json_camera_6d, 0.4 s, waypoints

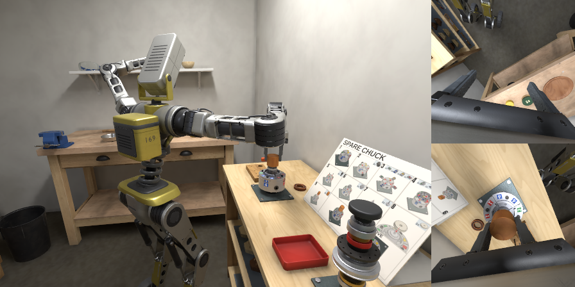R 249 62 970, 2 96 27, -98 -4 22, 48. L -317 -291 1359, 3 96 28, -78 -16 60, 110. Base. Camera 509, -3 -96 -28
{"right": {"position": [0.249, 0.062, 0.970], "rotation": [-0.218, 0.270, -0.938, -0.976, -0.040, 0.215], "gripper": 0.048}, "left": {"position": [-0.317, -0.291, 1.359], "rotation": [-0.623, 0.237, -0.745, -0.781, -0.157, 0.604], "gripper": 0.110}, "base": [0.000, 0.000, 0.000]}

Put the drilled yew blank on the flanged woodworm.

{"right": {"position": [0.249, 0.062, 0.970], "rotation": [-0.918, 0.120, -0.377, -0.396, -0.252, 0.883], "gripper": 0.038}, "left": {"position": [-0.317, -0.291, 1.359], "rotation": [-0.623, 0.236, -0.745, -0.782, -0.157, 0.604], "gripper": 0.110}, "base": [0.000, 0.000, 0.000]}
